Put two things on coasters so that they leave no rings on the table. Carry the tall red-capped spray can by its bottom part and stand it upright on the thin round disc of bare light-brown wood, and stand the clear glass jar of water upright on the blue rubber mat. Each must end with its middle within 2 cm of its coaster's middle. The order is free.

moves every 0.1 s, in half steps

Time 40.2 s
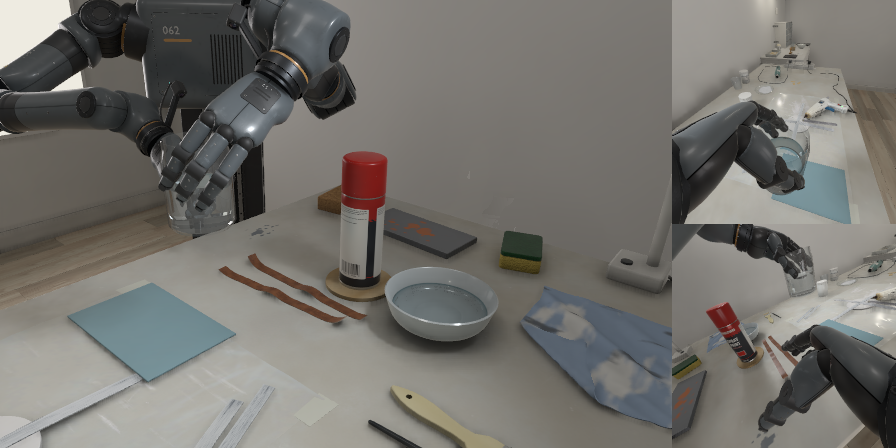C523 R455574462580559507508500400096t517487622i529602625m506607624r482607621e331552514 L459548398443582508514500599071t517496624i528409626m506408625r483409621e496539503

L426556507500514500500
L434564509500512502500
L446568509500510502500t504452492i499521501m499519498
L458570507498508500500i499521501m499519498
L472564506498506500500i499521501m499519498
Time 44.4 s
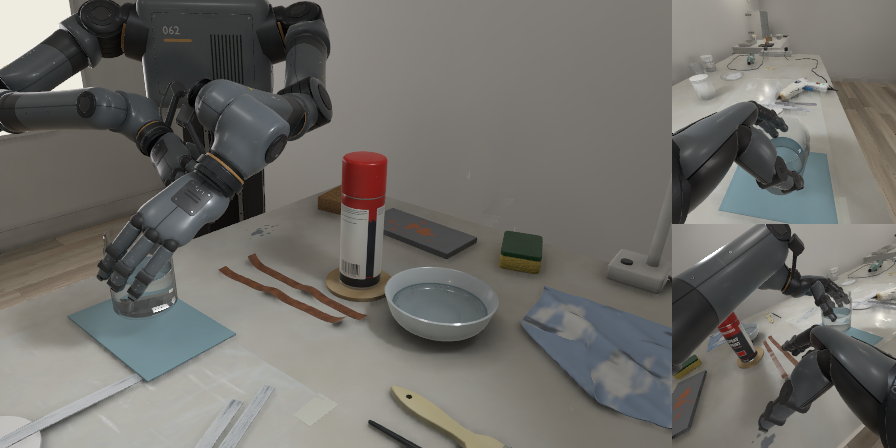C523 R455574462581559507508500400096t517487622i529602625m506607624r482607621e331552514 L440577401445582515526500597071t516496624i528409626m506408625r483409621e486548505

L502500500i500520501m498519498
L502506500i500520501m498519498
L502516500i500520501m498519498
L502528500i500520501m498519498
L500526500i500520501m498519498
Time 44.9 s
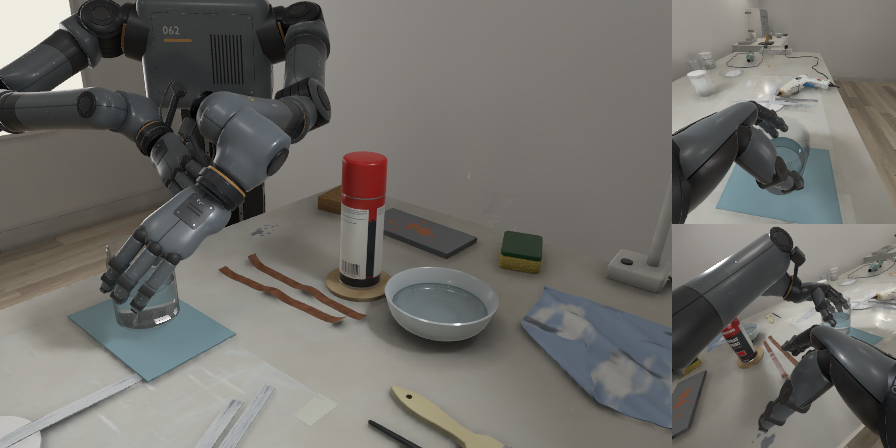C523 R455574462580559507508500400096t517487622i529602625m506607624r482607621e331552514 L440582400445582515526500597071t516496624i528409626m506408625r483409621e486548505

L500518502i500520501m498519498
L500508502i500520501m498519498
Li501520501m498519498
Li501520501m498519498
Li501520501m498519498
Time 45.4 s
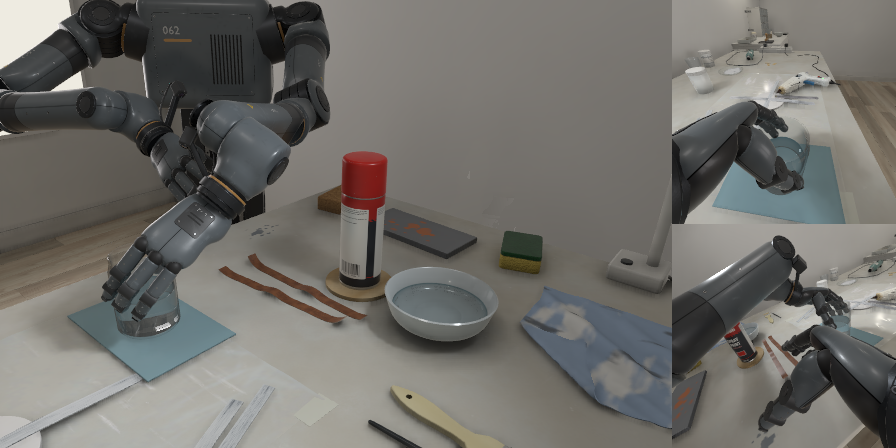C523 R455574462581559507508500400096t517487622i529602625m506607624r482607621e331552514 L440584400445582515526500597071t516496624i528409626m506408625r483409621e485548505

Li501520501m498519498
L500498502t504464496i501515501m499515499
Lt501488501i500505501m499505500
L500496500t500501500i500499500m500499500
Lt500501500i500498500r500498500
